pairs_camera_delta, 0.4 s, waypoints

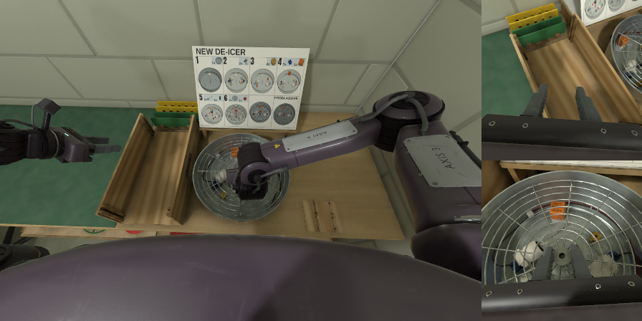R 2 32 646, -11 -15 98, 98 -15 9, 26. L -391 -48 535, 34 -7 94, 85 45 -27, 43. Base. Camera 686, 0 -51 -86

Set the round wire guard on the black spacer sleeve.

R: position x=+0 y=+9 z=+13 rotation rx=+0.1 ry=+0.0 rz=+0.1 grip=-26 | L: position x=+0 y=+0 z=+0 | base forward=+0 left=+0 turn_left=+0.0
